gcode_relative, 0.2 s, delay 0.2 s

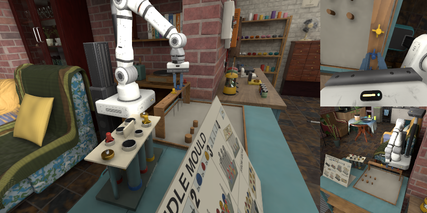R 416 -39 184, 0 0 -100, -97 -24 0, 22. Base. Camera 667 -841 416, -38 84 -39, 92 40 -5

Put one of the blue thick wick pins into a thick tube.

G91 G1 X0.0 Y0.0 Z0.0 A0.0 B0.0 C0.0 S0.0
